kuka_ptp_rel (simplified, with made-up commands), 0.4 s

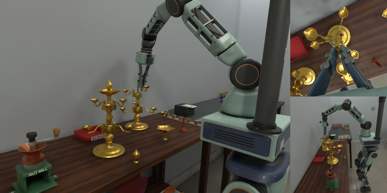R joints -24 40 -51 84 37 63 -23, 615 -80 269, 16 -1 -99, -16 -99 -2, 11. Torso joints 397. Base. Camera -216 786 413, 67 -72 -18, -73 -68 3

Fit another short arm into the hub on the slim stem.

PTP_REL {A1 0.57, A2 1.52, A3 1.36, A4 0.43, A5 1.17, A6 -1.52, A7 0.32}
GRIP(0.4)
